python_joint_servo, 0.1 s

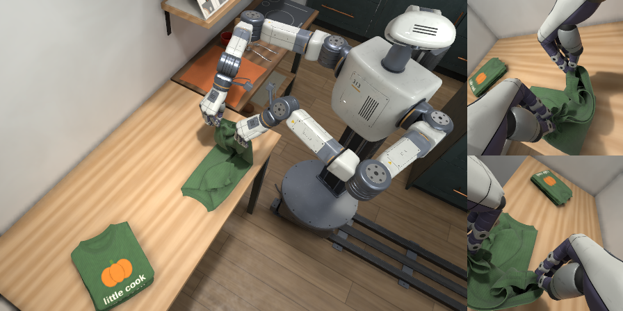R joints 88 63 -79 105 -100 67 -148, 572 -273 987, -9 9 -99, 97 22 -7, 0, tips 14 41 124, 22 49 125, 4 50 125, -12 47 122, -28 49 110. L joints 91 6 -83 91 65 -72 67, 527 -161 995, -11 -15 -98, -91 41 3, 0, tips 14 -37 126, 20 -51 126, 3 -52 125, -13 -47 122, -28 -49 109. Torso joints 637. Base. Camera 1024 351 1917, -37 -42 -83, -81 59 7
right.servo_j([1.529, 1.108, -1.372, 1.825, -1.747, 1.178, -2.589])
right.gripper.move(0.000)
right.move_thumb(0.014, 0.041, 0.124)
right.move_index(0.022, 0.049, 0.125)
right.move_middle(0.004, 0.050, 0.125)
right.move_ring(-0.012, 0.047, 0.122)
right.move_little(-0.028, 0.049, 0.110)
left.servo_j([1.596, 0.100, -1.451, 1.581, 1.128, -1.258, 1.175])
left.gripper.move(0.000)
left.move_thumb(0.014, -0.037, 0.126)
left.move_index(0.020, -0.051, 0.126)
left.move_middle(0.003, -0.052, 0.125)
left.move_ring(-0.013, -0.047, 0.122)
left.move_little(-0.028, -0.049, 0.109)
torso.move(0.637)
base.move(0.000, 0.000, 0.000)

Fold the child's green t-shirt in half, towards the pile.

right.servo_j([1.529, 0.987, -1.384, 1.689, -1.770, 1.185, -2.601])
right.move_thumb(0.019, 0.068, 0.110)
right.move_index(0.018, 0.032, 0.117)
right.move_middle(0.005, 0.043, 0.121)
right.move_ring(-0.012, 0.048, 0.122)
left.servo_j([1.584, 0.126, -1.456, 1.475, 1.177, -1.192, 1.052])
left.move_thumb(0.019, -0.072, 0.110)
left.move_index(0.019, -0.033, 0.118)
left.move_middle(0.005, -0.043, 0.121)
left.move_ring(-0.013, -0.048, 0.122)
torso.move(0.635)
